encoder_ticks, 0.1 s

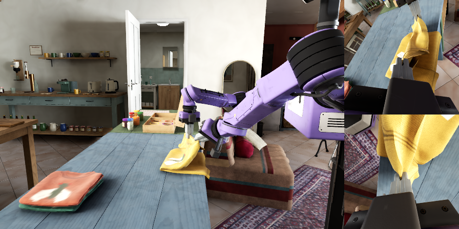R joints 63 26 120 83 -72 -127 -30, 573 -126 882, 0 0 -100, 85 53 0, 4. L joints 123 59 33 133 -22 23 -118, 497 102 942, 62 -64 -45, -74 -30 -60, 3. Torso joints 734. Base. Camera 393 960 1197, 24 -95 -19, -97 -24 0
2762,2347,3408,2990,1226,603,1708,4,3445,2716,2424,3558,1796,2307,703,3,734,0,0,2048

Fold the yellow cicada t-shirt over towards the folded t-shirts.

2777,2338,3404,2978,1233,600,1749,4,3483,2698,2424,3529,1890,2263,769,4,734,0,0,2048
